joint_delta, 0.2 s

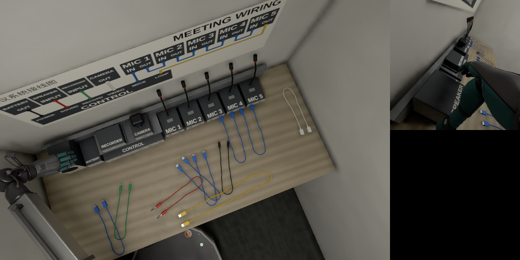R joints -20 87 288 -38 -94 118, 817 148 189, 20 -2 -98, -8 -100 0, 93, tips 15 -23 115, 22 116 111, 4 118 114, -12 119 111, -29 114 89. Torso joints 699. Base. Camera 479 -358 1404, 17 -7 -98, -42 -91 0

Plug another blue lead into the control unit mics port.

R490499475501495508500t500500500i500500500m500500500r500500500l500500500 B500500500
